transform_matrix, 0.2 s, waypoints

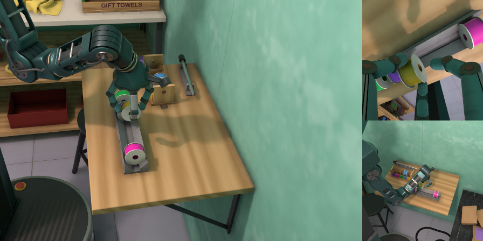R 444 -79 941, 0 0 -100, -71 -71 0, 47, tips 0 -36 152, 20 11 149, -31 18 152. Base. Camera 550 -903 1610, 3 77 -64, 100 3 8
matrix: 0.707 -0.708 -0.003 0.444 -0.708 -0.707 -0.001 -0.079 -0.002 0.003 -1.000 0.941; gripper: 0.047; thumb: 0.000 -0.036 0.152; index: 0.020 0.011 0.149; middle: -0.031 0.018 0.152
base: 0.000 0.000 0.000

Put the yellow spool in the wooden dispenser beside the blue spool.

matrix: 0.707 -0.707 -0.006 0.482 -0.707 -0.707 0.001 0.007 -0.005 0.004 -1.000 0.963; gripper: 0.033; thumb: 0.000 -0.028 0.150; index: 0.019 0.011 0.149; middle: -0.020 0.011 0.149
